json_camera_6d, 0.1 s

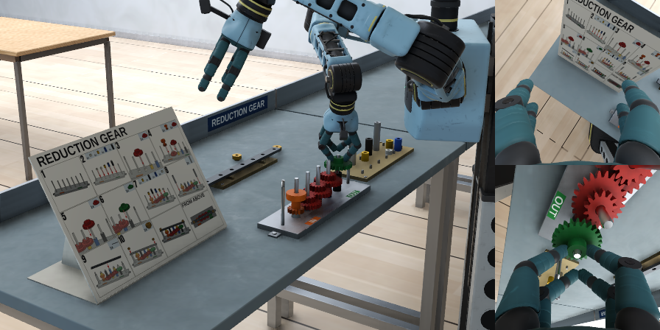R 225 -31 1943, 0 77 64, -100 0 1, 18, tips 19 -18 130, 19 17 131, -19 7 127, -19 -5 127. L -58 -154 1419, -47 83 31, 3 -34 94, 112, tips 19 66 131, 19 -66 131, -19 -66 131, -19 66 131. Base. Camera 733, 0 -94 -34
{"right": {"position": [0.225, -0.031, 1.943], "rotation": [-0.009, 0.635, -0.772, -1.000, -0.005, 0.008], "gripper": 0.018, "thumb": [0.019, -0.018, 0.130], "index": [0.019, 0.017, 0.131], "middle": [-0.019, 0.007, 0.127], "ring": [-0.019, -0.005, 0.127]}, "left": {"position": [-0.058, -0.154, 1.419], "rotation": [-0.884, -0.448, -0.134, 0.028, -0.337, 0.941], "gripper": 0.112, "thumb": [0.019, 0.066, 0.131], "index": [0.019, -0.066, 0.131], "middle": [-0.019, -0.066, 0.131], "ring": [-0.019, 0.066, 0.131]}, "base": [0.000, 0.000, 0.000]}

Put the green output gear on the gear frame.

{"right": {"position": [0.225, -0.029, 1.944], "rotation": [-0.008, 0.635, -0.772, -1.000, -0.004, 0.007], "gripper": 0.004, "thumb": [0.019, -0.003, 0.125], "index": [0.019, -0.005, 0.120], "middle": [-0.019, -0.004, 0.122], "ring": [-0.019, 0.006, 0.122]}, "left": {"position": [-0.058, -0.154, 1.419], "rotation": [-0.884, -0.447, -0.134, 0.028, -0.338, 0.941], "gripper": 0.112, "thumb": [0.019, 0.066, 0.131], "index": [0.019, -0.066, 0.131], "middle": [-0.019, -0.066, 0.131], "ring": [-0.019, 0.066, 0.131]}, "base": [0.000, 0.000, 0.000]}
